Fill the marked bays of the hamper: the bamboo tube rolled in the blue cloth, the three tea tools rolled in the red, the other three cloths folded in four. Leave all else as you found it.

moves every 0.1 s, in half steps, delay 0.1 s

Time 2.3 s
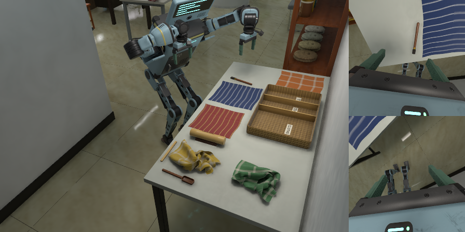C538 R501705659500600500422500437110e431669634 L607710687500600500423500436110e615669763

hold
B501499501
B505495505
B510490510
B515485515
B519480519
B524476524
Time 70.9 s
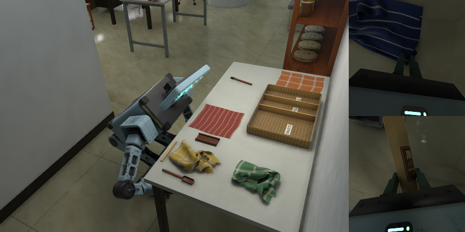C538 R457896546485598508598516487044e412811495 L560958628538590479440507420014e513853686

L501502502501500497494
hold
L499502498500500500503
hold
hold
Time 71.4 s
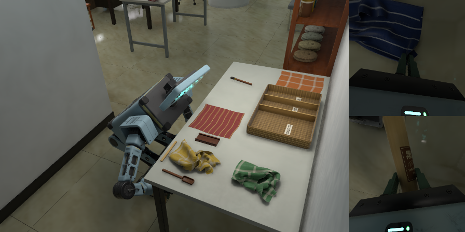C538 R457896546485598508598516487044e412811495 L560958628539590480440508420008e513853686

L500502500500500500495
hold
hold
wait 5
L498482501501500502500
L496462501
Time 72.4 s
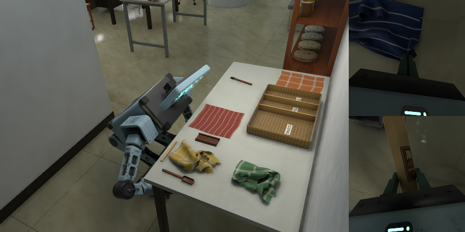C538 R457896546485598508598516487044e412811495 L560958628539590480441508420003e513853687

L494448502501500504500
L494442502e511486551
L494434502501500502500
L491428504501500504500
L487420505
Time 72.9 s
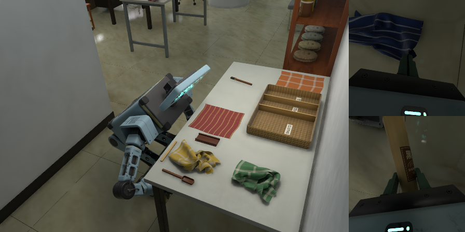C538 R457896546485598508598516487044e412811495 L559943629537591481440508420003e515849701

L485414506501500504500
L481410507e510478548
L481408507501500502500e514476546
L478412511501500502500
L476414511501500504500
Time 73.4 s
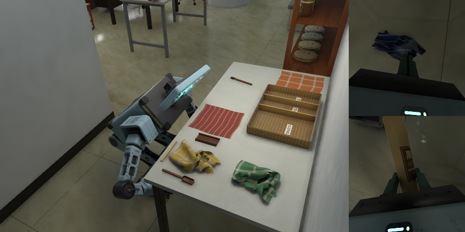C538 R457896546485598508598516487044e412811495 L554919631535592482440507420003e517844713

L476422511501500504500
L476428509501500504500
L478436511
L478444511503500503500
L479452508
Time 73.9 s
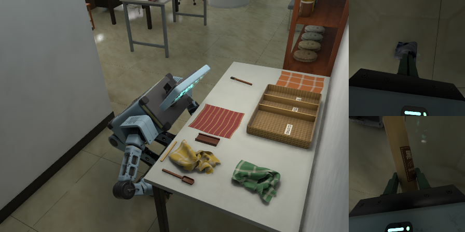C538 R457896546485598508598516487044e412811495 L548899634532593483440506420003e518840720

L483458507501500502500e508490510
L490476506501500502500
hold
L500500500
hold
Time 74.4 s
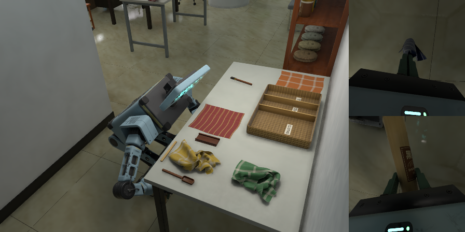C538 R457896546485598508598516487044e412811495 L545892636530594484440506421003e519838721

hold
hold
B499500500
B492502500
B480505500
